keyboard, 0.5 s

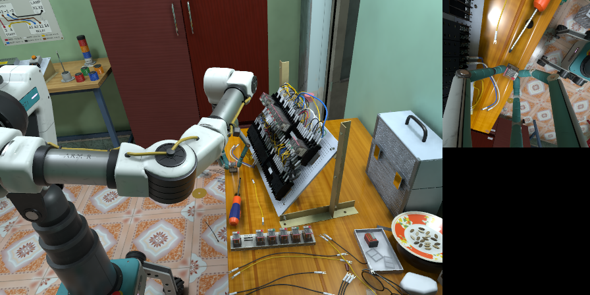R -42 632 803, 0 100 0, -100 0 7, 19, tips 0 -30 200, 7 5 200, -7 5 199. Base. Camera 672, -6 57 82, 99 11 0

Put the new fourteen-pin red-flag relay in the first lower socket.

> d3 r78 w17 q3 l11 x15
